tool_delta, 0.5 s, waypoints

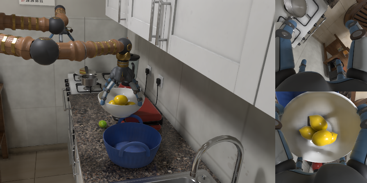R -49 560 1344, 0 100 0, -73 0 68, 195, tips 0 -132 162, 131 0 166, 0 133 165, -131 0 165. L -579 488 2158, 0 100 0, 29 0 -96, 195, tips 0 110 179, 110 0 179, 0 -110 179, -110 0 179. Camera 831, 2 36 93, 100 -7 0

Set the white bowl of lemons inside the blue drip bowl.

R539390500501501496500t500530511i453501515m499449517r549501516 L500500499
